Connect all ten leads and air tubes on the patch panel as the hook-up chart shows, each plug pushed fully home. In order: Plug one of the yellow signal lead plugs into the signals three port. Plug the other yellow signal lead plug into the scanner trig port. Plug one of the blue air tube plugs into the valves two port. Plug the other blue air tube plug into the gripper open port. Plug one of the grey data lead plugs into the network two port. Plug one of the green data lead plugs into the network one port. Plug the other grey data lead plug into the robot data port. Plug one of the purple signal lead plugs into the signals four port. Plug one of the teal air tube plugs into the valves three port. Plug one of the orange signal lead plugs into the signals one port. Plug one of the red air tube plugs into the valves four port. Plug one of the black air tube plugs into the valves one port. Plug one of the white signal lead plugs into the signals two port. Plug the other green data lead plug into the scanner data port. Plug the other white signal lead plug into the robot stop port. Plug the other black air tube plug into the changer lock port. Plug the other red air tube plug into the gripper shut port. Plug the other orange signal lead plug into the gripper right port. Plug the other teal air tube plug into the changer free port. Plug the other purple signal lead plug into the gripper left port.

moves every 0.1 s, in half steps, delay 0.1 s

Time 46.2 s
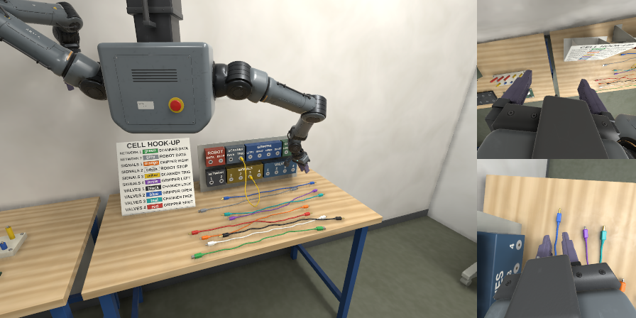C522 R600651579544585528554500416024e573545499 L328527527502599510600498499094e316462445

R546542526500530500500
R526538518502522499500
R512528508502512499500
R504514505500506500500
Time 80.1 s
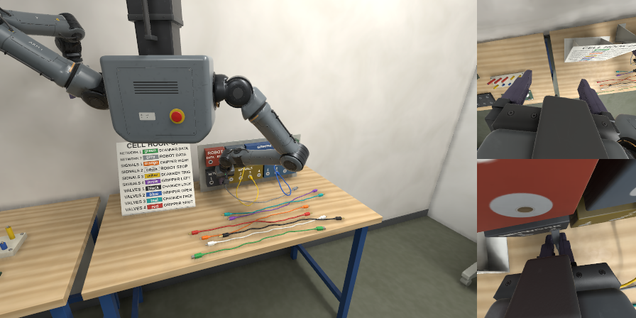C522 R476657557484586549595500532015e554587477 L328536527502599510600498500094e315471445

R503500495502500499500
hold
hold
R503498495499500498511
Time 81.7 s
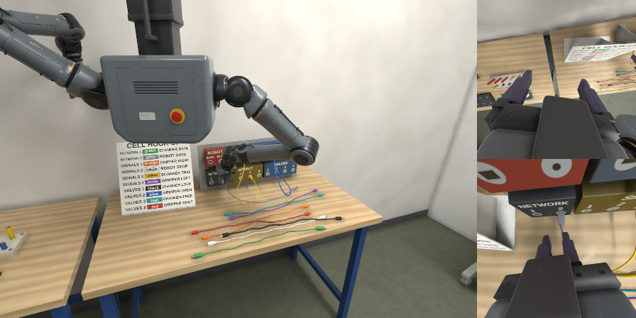C522 R476648544476585546589500546026e562579473 L328536527502599510600498499094e315471445

R483512412501462502500
R482518411501462502500
R483522409500464500500
R484524406500464500500
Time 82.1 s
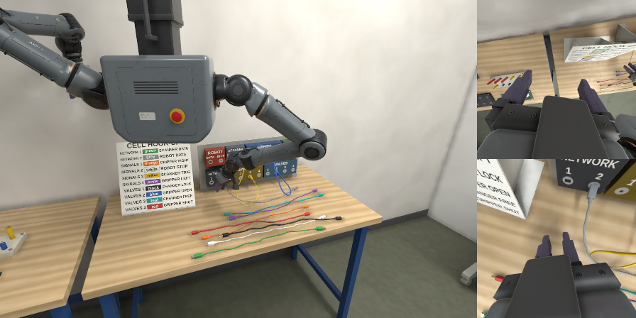C522 R473652524464585538572500570026e568572467 L329536527502599510600498499094e315471445

R485520405500462500500
R484518404501462502500
R484514404501462502500
R484510401500464500500
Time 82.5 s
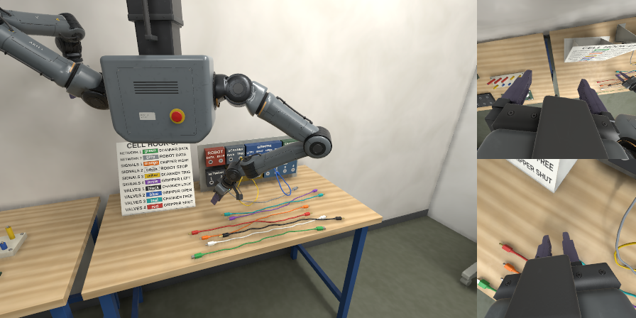C522 R469656502454585526549499587026e570567463 L328536527502599510600498499094e315471445

R482504402498464501500
R482502402498462501500
R484502401500462500500
R484502401500464500500
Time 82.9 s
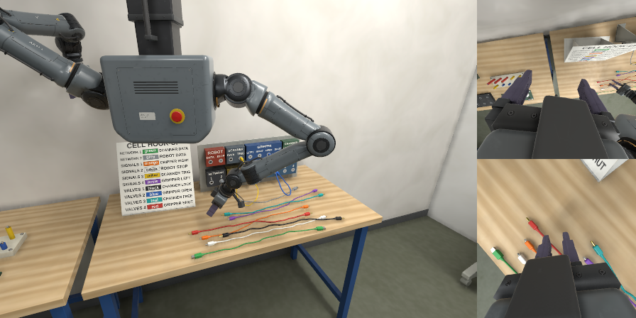C522 R466657481448585512522500598026e571565459 L328536527502599510600498499094e315471445

R484502401500464500500
R485500402500462500500
R484498401498462501500
R484500404498464501500e490512488
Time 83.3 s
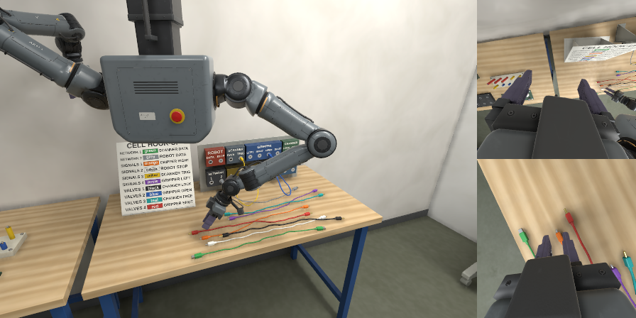C522 R463657458447585497493499600026e570565455 L328536527502599510600498499094e315471445

R485504408500464500500e487516488
R487510417500466500500
R489518441500474500500
R497524469499482498500
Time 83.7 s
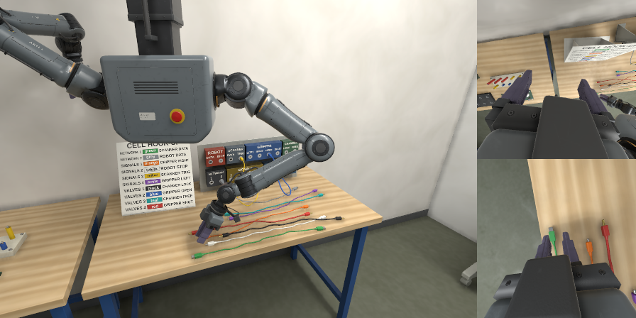C522 R460659439449585483467499594026e567568452 L328536527502599510600498499094e316471445

R498518486500490500500
R499508496500496500500
R500502497
hold
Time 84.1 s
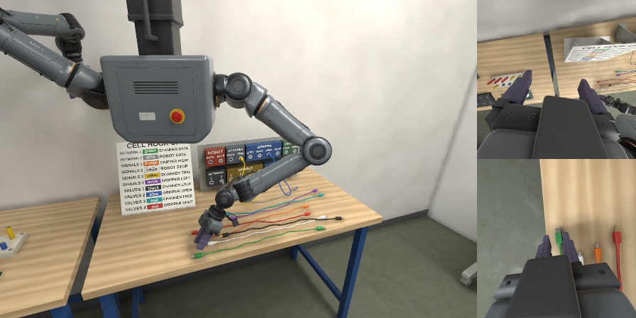C522 R459662436451585480461499592026e565571451 L328536527502599510600498499094e315471445

hold
R501528502500504500500
R501552502500508500500
R500552500
R500540500499502498500
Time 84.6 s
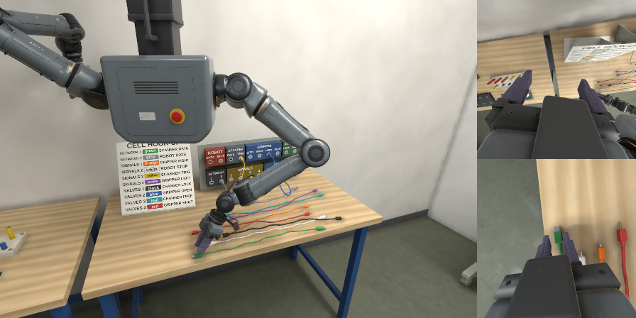C522 R459668436450585481464500593026e563573450 L328536527502599510600498499094e315471445

R501524502
R500512500
R502506499
hold
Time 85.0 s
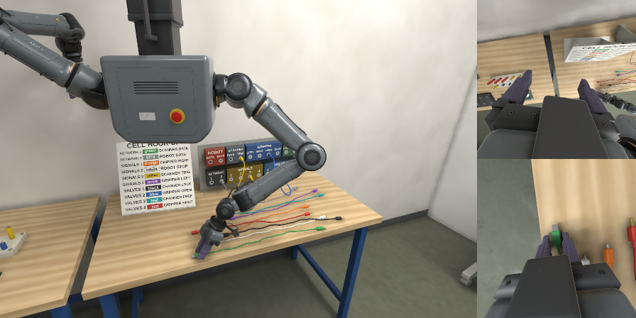C522 R459674436451585481465500594026e561576450 L328536527502599510600498499094e315471445

R500502500500500500474
hold
hold
hold
hold
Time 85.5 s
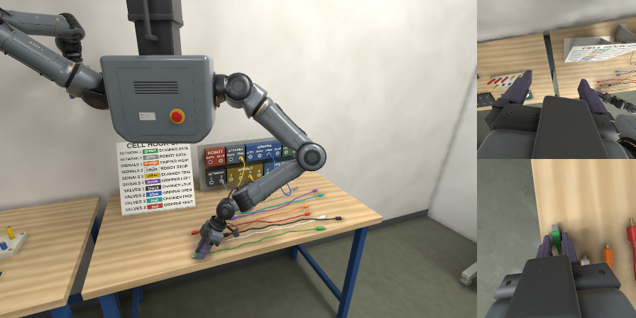C522 R459674436450585481465500594016e561576450 L328536527502599510600498499094e315471445

hold
hold
hold
R503484503500506500500
R502466512500514500500
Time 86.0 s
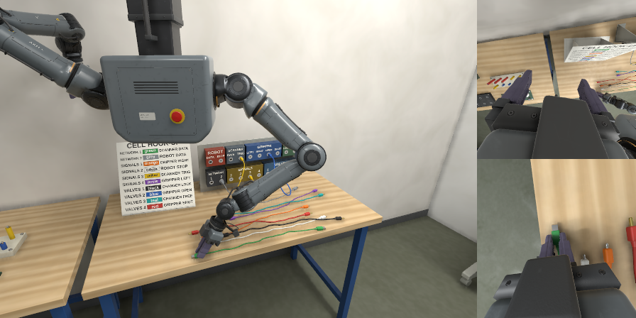C522 R459674437450585482465500594015e561576450 L328536527502599510600498499094e315471445

R501458536500524500500
R501462560500530500500
R500470574500534500500
R502478580500536500500
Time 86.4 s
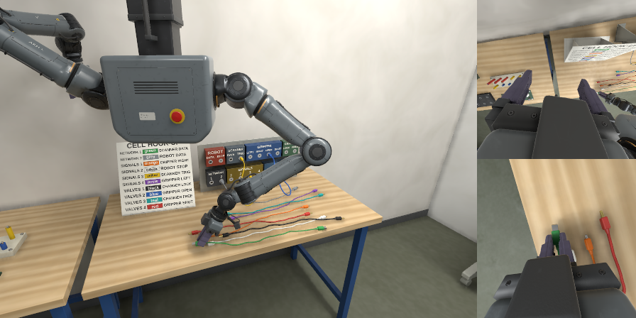C522 R460665446448585491484500599015e565571450 L328536527502599510600498499094e315471445

R502482582500536500500
R502484585500534500500
R502486585500534500500
R500488584500536500500
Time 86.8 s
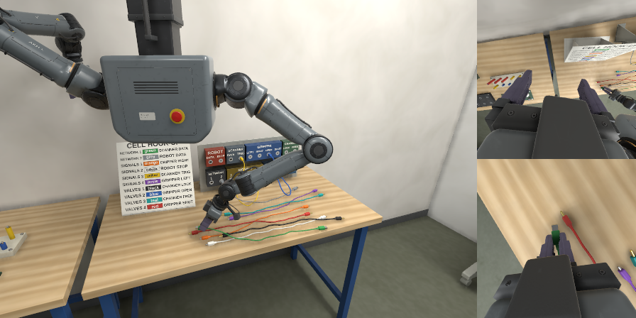C522 R460661465447585505511501599015e567569452 L328536527502599510600498499094e315471445

R500488584502536499500
R502488585502536499500
R503490587501536502500
R503490587501534502500
